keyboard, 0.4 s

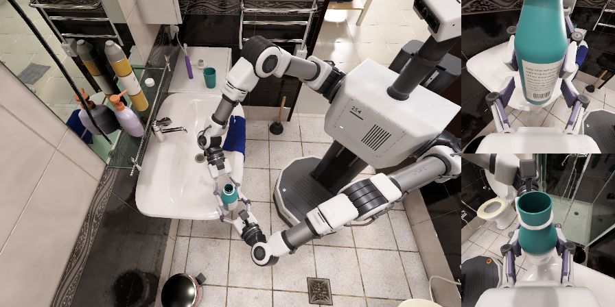R -14 747 264, 33 44 -84, -93 0 -36, 56. L -16 797 268, -50 26 83, 86 0 51, 84. Camera 904, -1 86 51, 100 2 0

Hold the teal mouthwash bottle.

R> x10 L> a5 w8
